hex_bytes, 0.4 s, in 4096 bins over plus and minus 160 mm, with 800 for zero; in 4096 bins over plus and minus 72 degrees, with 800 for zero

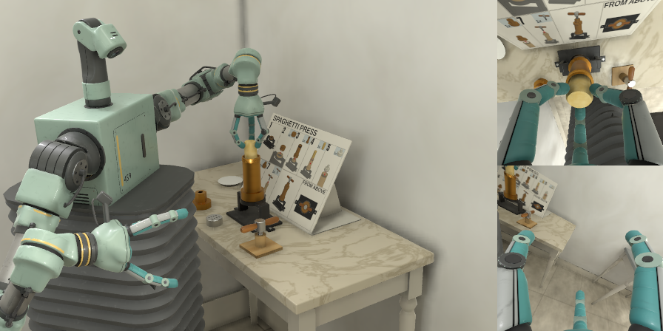R -182 523 1069, 81 21 56, 56 5 -83, 142, tips 0 -82 147, 71 41 147, -71 41 147. L -18 552 1773, 0 100 0, 80 0 -59, 36, tips 0 25 146, 23 -13 146, -22 -13 146. Base. Camera 807, -1 33 94, 100 4 0

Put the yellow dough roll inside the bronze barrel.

8008008008008008000008008008008008008008008008007FE7F98D9800800800DA2800800800800800800800800800800800800
